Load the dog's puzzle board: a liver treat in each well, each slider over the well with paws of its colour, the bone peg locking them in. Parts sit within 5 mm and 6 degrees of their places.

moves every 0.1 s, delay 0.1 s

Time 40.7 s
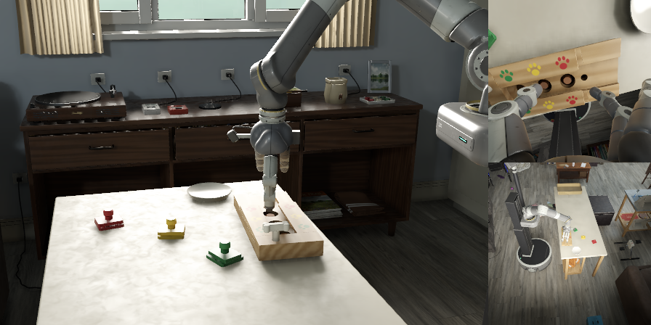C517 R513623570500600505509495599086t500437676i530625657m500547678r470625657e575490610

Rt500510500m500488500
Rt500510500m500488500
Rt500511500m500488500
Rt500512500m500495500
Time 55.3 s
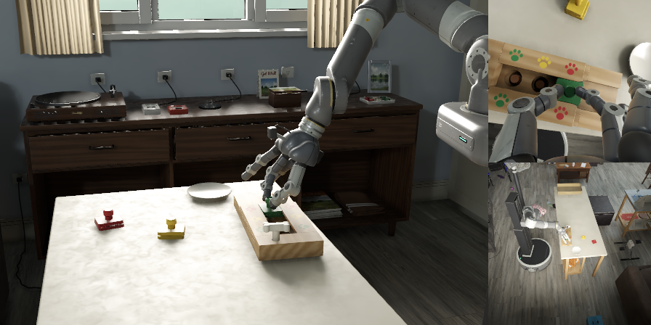C517 R515627569452587487465495593020t500477676i530608669m500520678r470608670e599507640

R507500461e475511491
R506500462e473511489
R506500462e472509486
R506500463e472508484
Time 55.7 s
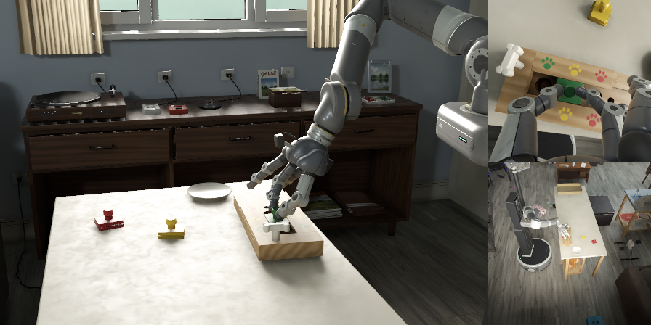C517 R518627550452587487465495593020t500477676i530608669m500520678r470608670e585513634

R506500469e476506485
R504500478
R502500489
R501500496
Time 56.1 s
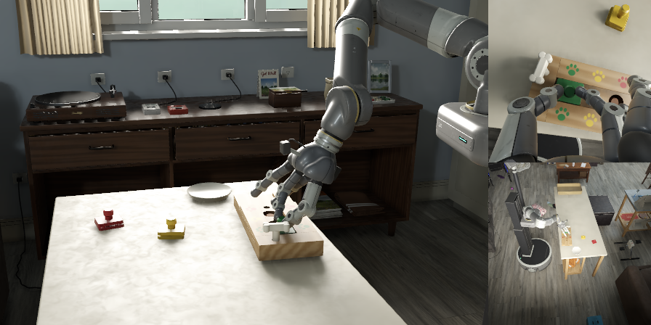C517 R520627540452587487465495593020t500477676i530608669m500520678r470608670e578515629

hold
hold
R500500500t500501500m500497499
R500499500t500499500m500499500
Rt500498500m500501500
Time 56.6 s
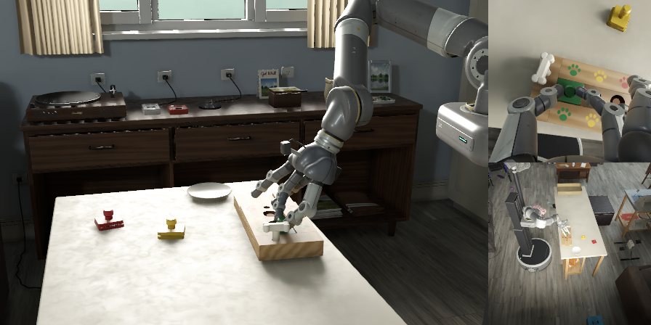C517 R520627540452587487465495593021t500477676i530608669m500521678r470608670e577515629

Rt500497500m500503500
Rt500496500m500504500
Rt500494500i500505497m500507500r500505497
Ri500510493r500511493
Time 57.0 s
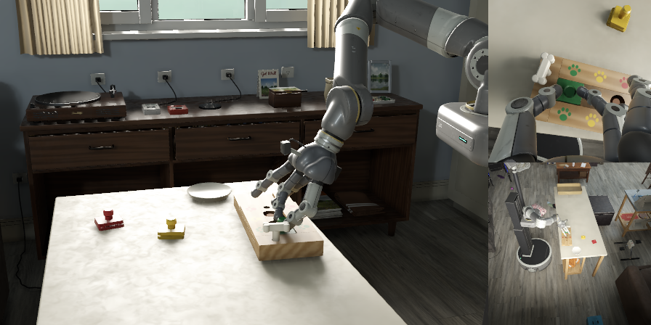C517 R520627539452587487465495593029t500473676i530609669m500525678r470608669e577514629

Ri500512491r500513491
Rt500498500i500510492r500510492
R500498500i500507494r500506495
R500490500i500505496r500504496
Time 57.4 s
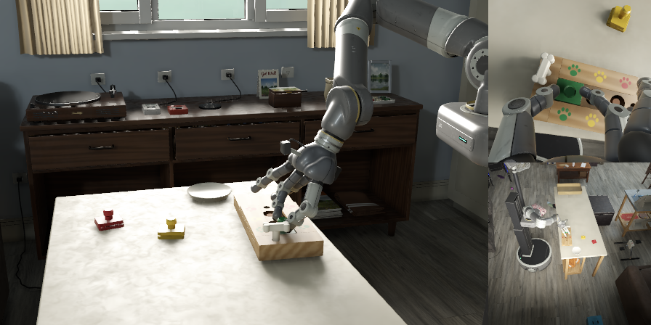C517 R520627539452587487465495593036t500469676i530622659m500529678r470621661e577514629

R499480500500501500500r500504496e508482499
R493473500500505501500
R486473500500510502500r500503497
R478481500500514502500
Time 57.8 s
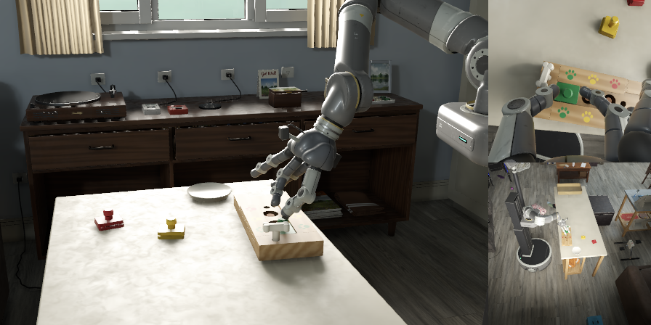C517 R517616540450586490472494596036t500469676i530625657m500529678r470621661e579505625

R474491501500517502500r500503497e483495481
R474497501500517503500e479501480
R476500500500517503500e478500478
R477501500501517503500r500503497e478499476
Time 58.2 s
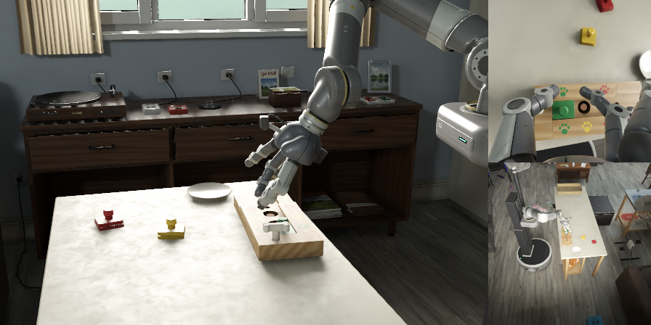C517 R505614541446584504498495600037t500469676i530625657m500529678r470619662e571503617

R478502500501517503500e478501474
R478502500501517503500r500503497e479501473
R479502500501516502500r500506494e481501472
R479503500502516502500e481502471
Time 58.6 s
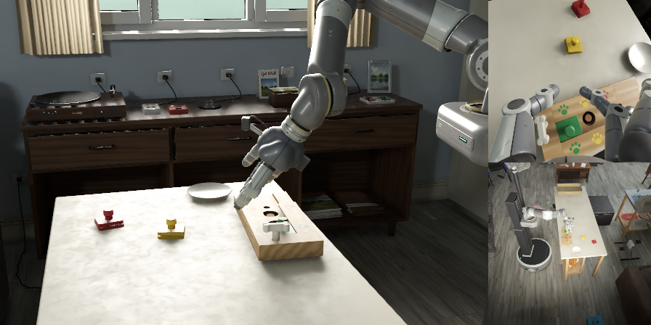C517 R497615541445582517521494598037t500469676i530625657m500529678r470618663e564504608

R479503500502517502500e481504470
R480504500502517502500e482505470
R479504500502517502500e483506470
R479504500502517503500e484508470
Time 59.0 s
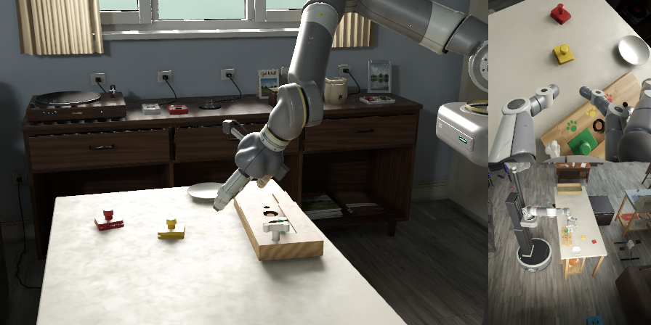C517 R487617541450580533546493588037t500469676i530625657m500529678r470619662e556505596

R478504500502517502500e485509470
R478505500502516502500e485512470
R477505500502516502500e486514470
R475506501502517502500e486518469
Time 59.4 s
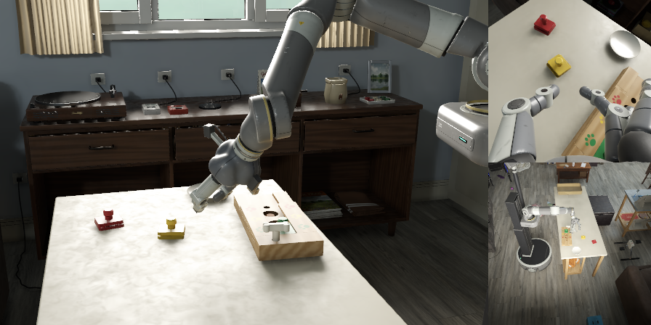C517 R478619542458578547568492573037t500469676i530625657m500529678r470619662e549510583

R474506501503517501500r500503497e487521469
R474507501502515501500e488523470
R474507501502514502500r500503497e490525471
R476506501502511502500r500503497e492525476
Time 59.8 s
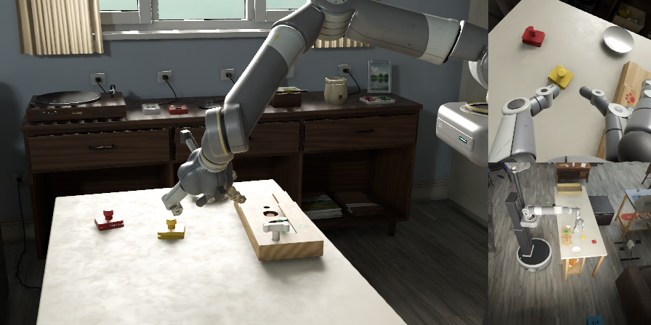C517 R465622543472575560586491551037t500469676i530625657m500529678r470617664e542522566

R481505501501507501500e494520482
R490503501501504501500r500505496
hold
hold
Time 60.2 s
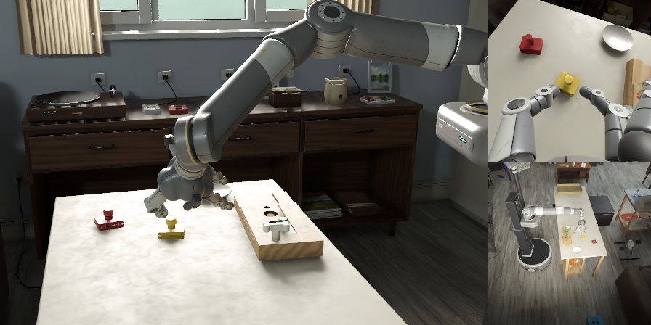C517 R460624543476574563589491544037t500469676i530625657m500529678r470617664e540528560

R500500501r500505496
Rr500504496
hold
R498501504
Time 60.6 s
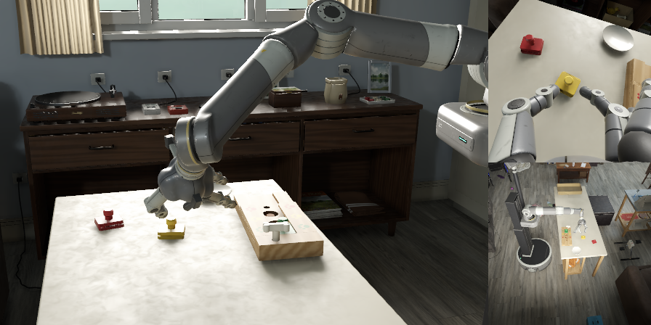C517 R460624543476574563589491545037t500469676i530625657m500529678r470623659e541528560

R495505511
R493511516r500501499
R492517518
R493518515
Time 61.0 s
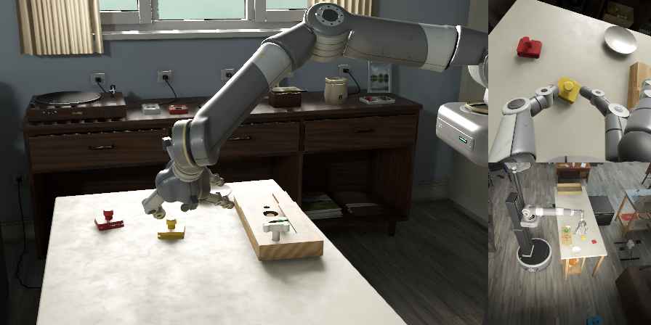C517 R457628550476574563589491544037t500469676i530625657m500529678r470624657e540531563

R496517507499500500500
R500512502
R500505500500500500500
hold
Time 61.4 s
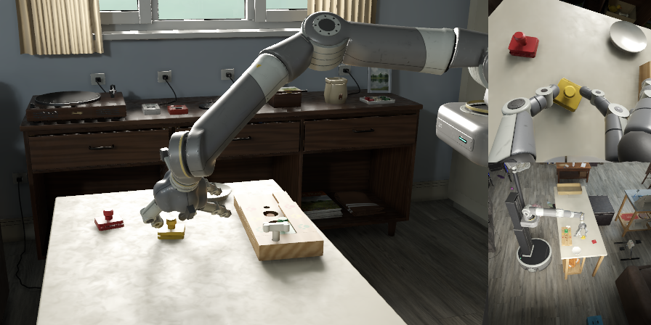C517 R456633551476574563589491544037t500469676i530625657m500529678r470625657e540535563

hold
Rt500505500m500495500
Rt500512500m500488500
Rt500503499i500498502m500495498r500498502
Rt500503500i500500501m500497500r500500501
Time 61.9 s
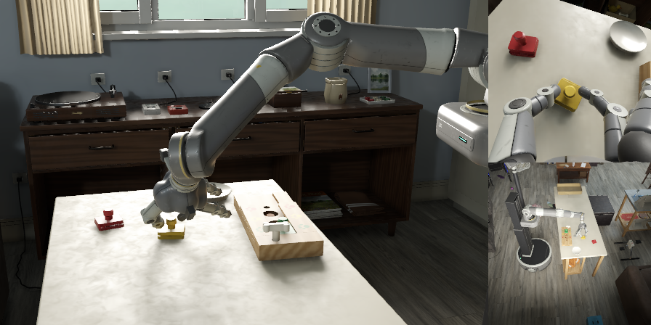C517 R456634551476574563589491544024t500475676i530625657m500522679r470625657e540535563

Rt500501500m500498500
Rt500505499i500498502m500493499r500497503
Ri500495504r500495505
Ri500494505r500494505
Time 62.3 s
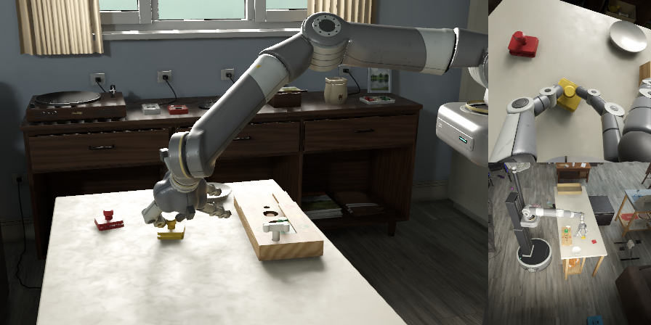C517 R456634551476574563589491544020t500476676i530623659m500520678r470622659e540535563

Ri500495504r500495504
Ri500494505r500495504
Ri500494504r500495503
R501498500
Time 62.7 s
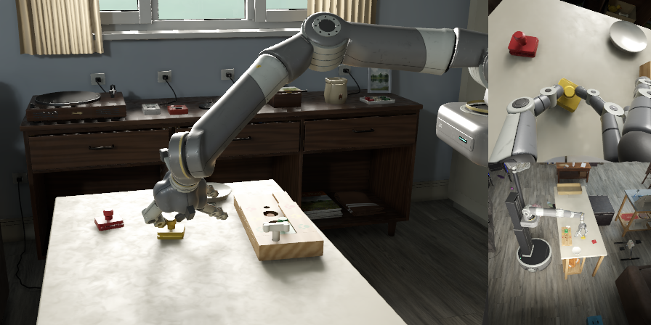C517 R456634551476574563589491544020t500476676i530617664m500520678r470617664e540535563

R502490501500498500500i500499501r500497502
R504481503500495500500i500496502r500495503e503482514
R510476507500491500500e507473527
R517478511500486500500i500499500
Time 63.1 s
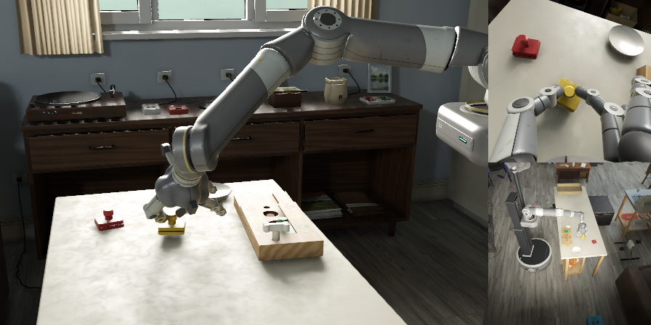C517 R457628552473574561587491549020t500476676i530610668m500520678r470610668e541527569

R520483514500483500500i500499501
R522488515500483500500
R522491515500483499500
R521492514500483499500e520481538
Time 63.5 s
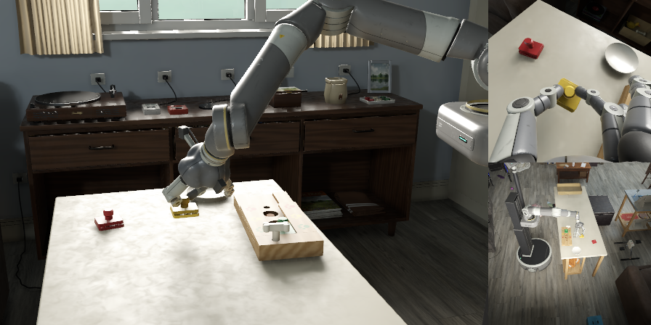C517 R466621558457574552571492570020t500476676i530609669m500520678r470608669e549513586

R520494514500483500500e521485538
R519495514500483500500e523486537
R519496514500483499500e524488536
R518497513499483499500
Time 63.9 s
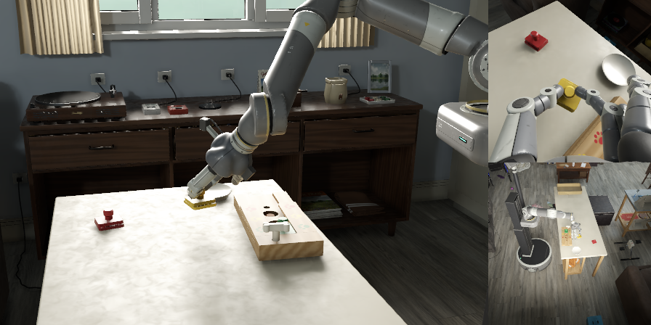C517 R475618564445574540550491586020t500476676i530608670m500520678r470608669e559507603

R518498513499482500500
R518498513500482500500
R518499513500483500500e531496533
R517499514499483500500e534498534
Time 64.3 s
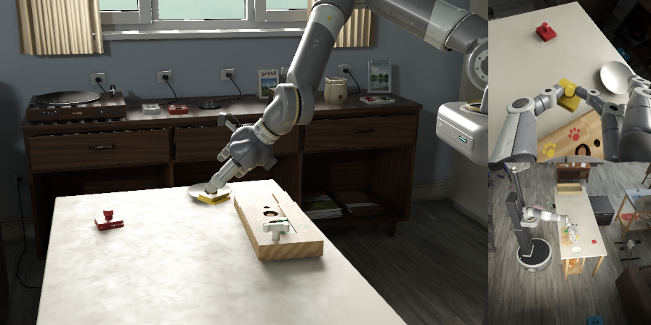C517 R482617568438574525528491596020t500476676i530608670m500520678r470608669e568503614

R517499515499482500500e536497532
R517499514500482500500e535496528
R518501514500482500500e536497525
R518501514499483500500e536497522
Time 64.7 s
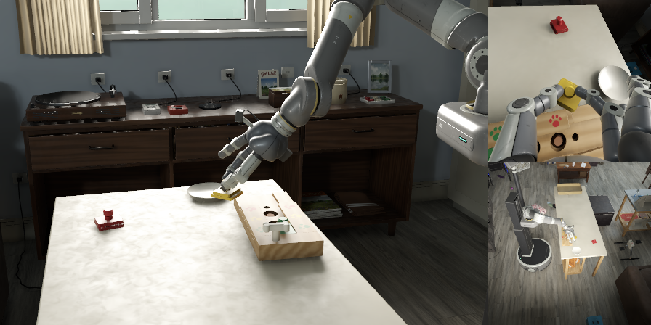C517 R490617574433574505497490600020t500476676i530608670m500520678r470608669e587501630

R518502515499483500500e535497519
R519502516500482500500e534496516
R519503516500482500500e533496513
R520505517499483499500e530496511
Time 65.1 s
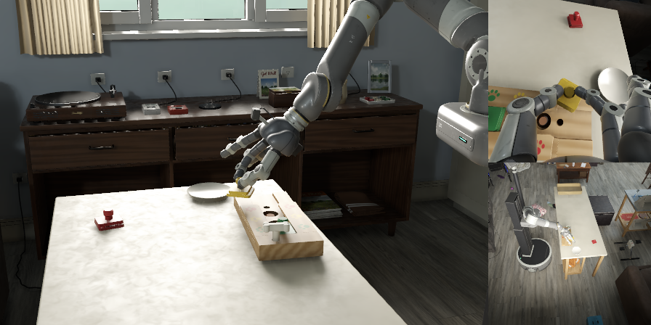C517 R499618580434574487471490595020t500476676i530608670m500520678r470608669e602499637

R522507518499483499500e527498509
R522508518499484500500
R519509516499487500500
R514509513500491499500
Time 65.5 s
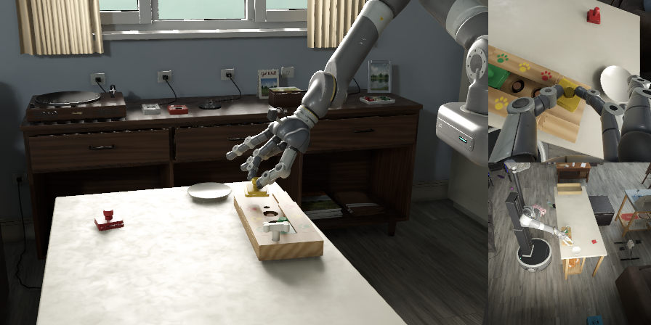C517 R509621587439574471448491585020t500476676i530608670m500520678r470608669e613500640

R508506507500496499500
hold
hold
hold
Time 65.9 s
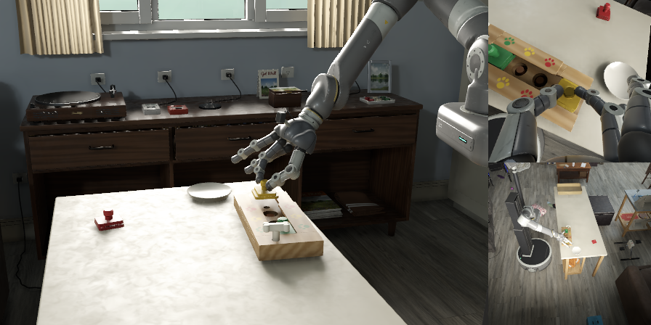C517 R512623590441574467443491582020t500476676i530608670m500520678r470608669e614500641

hold
hold
R499504500500498500500
R498508500500496500500
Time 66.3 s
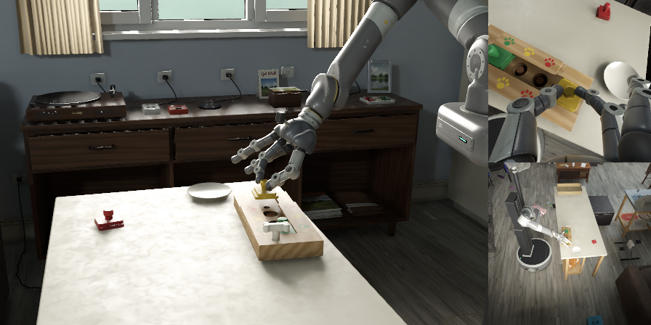C517 R512623589442574467442491581020t500476676i530608670m500520678r470608669e614500641

R498509500500497500500
R499508499
R501506496
R502504493
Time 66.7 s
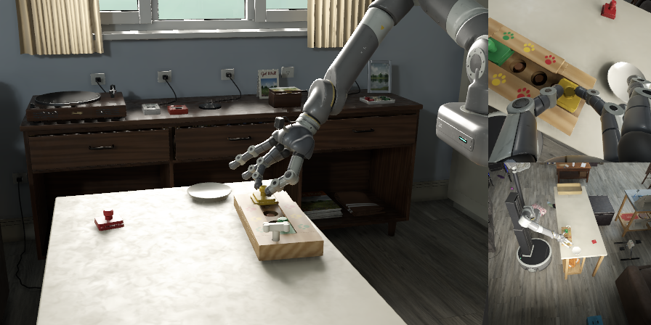C517 R511627589443574465440491579020t500476676i530608670m500520678r470608669e612504642

R502502491
R502500489
R502500486
R502500483
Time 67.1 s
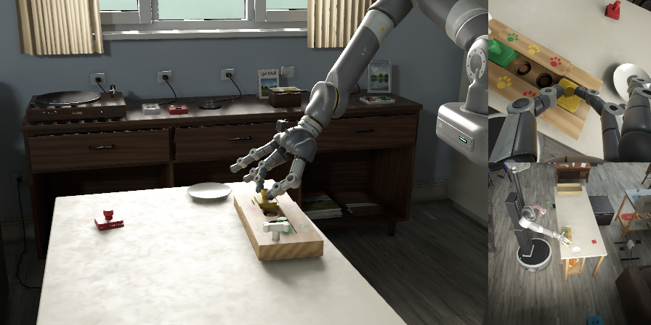C517 R512627585443574465440491579020t500477676i530608670m500520678r470608669e611504642

R504500476
R505500471
R506501467
R507500465
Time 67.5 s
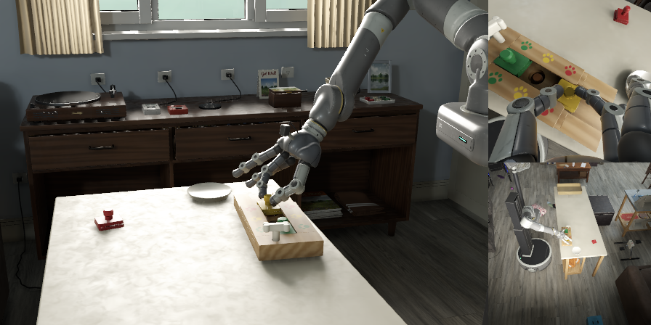C517 R514627574443574465440491579020t500477676i530608670m500520678r470608669e608506642

R506500465
R506500467
R505500473
R503500480
